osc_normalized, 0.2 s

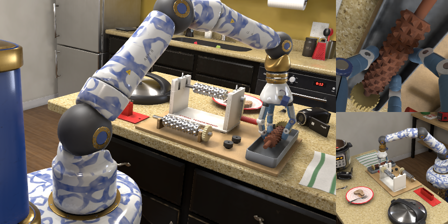R 545 -283 62, -1 -15 -99, 1 99 -15, 43, tips 0 -28 152, 24 19 150, -23 19 150. Base. Camera -429 -481 438, 81 47 -34, 53 -85 8

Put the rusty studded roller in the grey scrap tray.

[-0.003, 0.000, -0.030, 0.000, 0.000, 0.000, 0.61, 0.000, 0.000, 0.000, 0.000, 0.000, 0.000, 0.000, 0.000, 0.000, 0.000, 0.000, 0.000]
